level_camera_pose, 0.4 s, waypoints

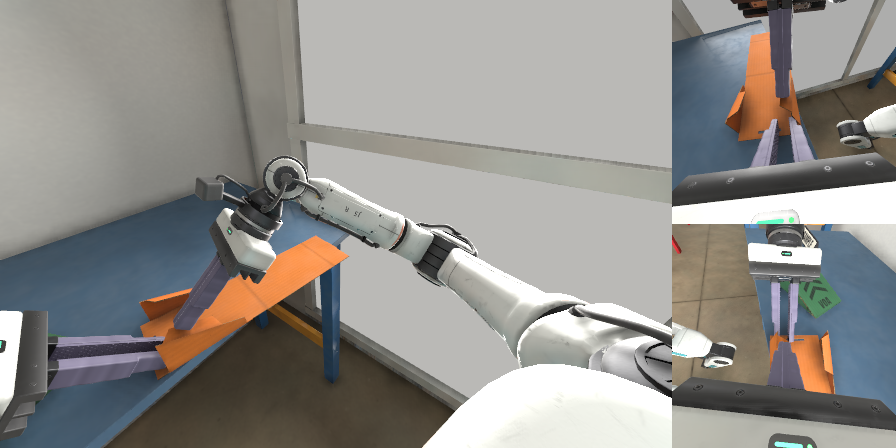R -225 311 237, -58 71 -40, -57 0 82, 0. L -266 348 207, 51 69 52, 71 1 -71, 19. Base. Camera 1187, 0 52 85, 100 0 0
R444578309442571460443500582000 L434587302551569552571501429019 B500500500

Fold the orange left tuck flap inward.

R443583310442571460443500582000 L434590301550571550570500429020 B501500500
